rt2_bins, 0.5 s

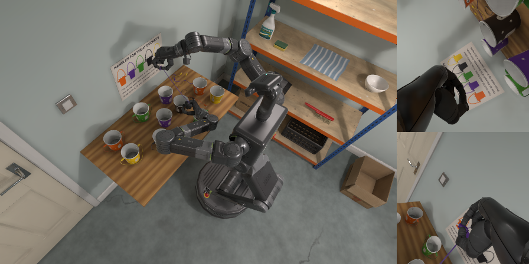R 532 139 1349, 25 18 -95, 78 55 31, 0, tips 18 36 106, 19 54 108, 6 45 62, -10 43 56, -22 42 51. L 444 82 1052, 86 50 -12, -50 87 0, 0, tips 17 -40 106, 20 -49 107, 7 -45 63, -10 -43 56, -22 -42 51. Base. Camera -79 730 2143, 26 -45 -85, -80 -60 7

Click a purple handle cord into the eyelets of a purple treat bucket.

0 128 128 128 128 128 128 254 128 128 128 128 128 128 128 128 128 128 128 128 128 128 128 128 128 128 128 128 128 255 128 128 128 128 128 128 128 128 128 128 128 128 128 128 128 128 128 128
